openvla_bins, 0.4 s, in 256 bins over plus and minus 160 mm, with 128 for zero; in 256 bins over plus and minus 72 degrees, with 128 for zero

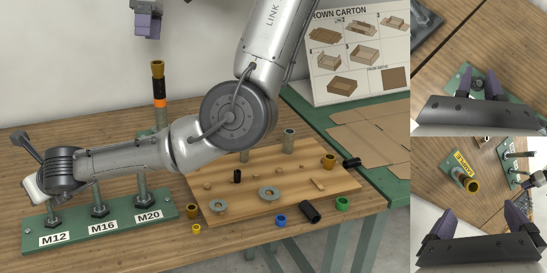R -146 -264 1089, -8 98 16, -11 15 -98, 94. L -334 107 879, -53 28 80, 70 -39 60, 27. Base. Camera 672, -1 -84 -55

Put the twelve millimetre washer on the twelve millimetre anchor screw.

128 128 128 128 128 128 255 128 164 152 128 128 128 52 128 128 128
